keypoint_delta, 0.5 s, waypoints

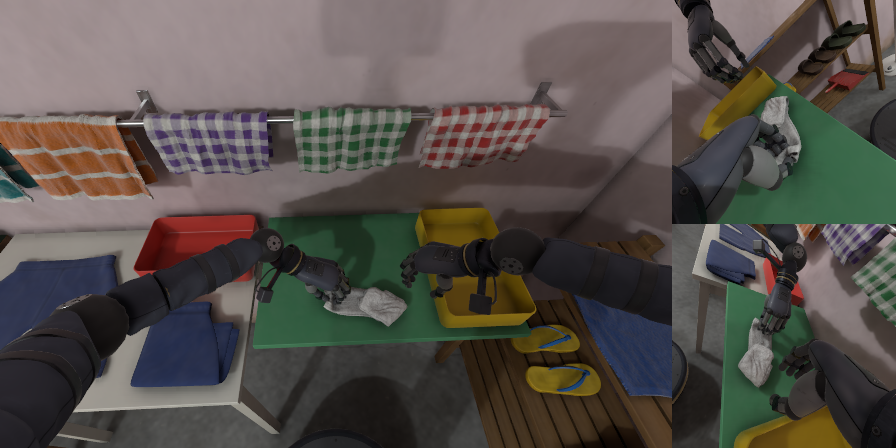R 182 581 312, 0 100 0, -85 0 53, 37, tips 15 21 124, 21 74 125, 4 73 125, -13 74 122, -28 76 109. L -16 697 343, 15 99 -3, -98 16 14, 11, tips 17 -40 120, 21 -63 123, 4 -68 124, -13 -67 121, -28 -69 109. Base. Head 0 50. Camera 1534, 0 77 64, 100 0 0

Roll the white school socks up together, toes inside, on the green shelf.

R500500500t500500500i500500500m500500500r500500500l500500500 L501504500511498499502498501t499502502i500504500m500505500r500508500l500508500 B500500500 E501500
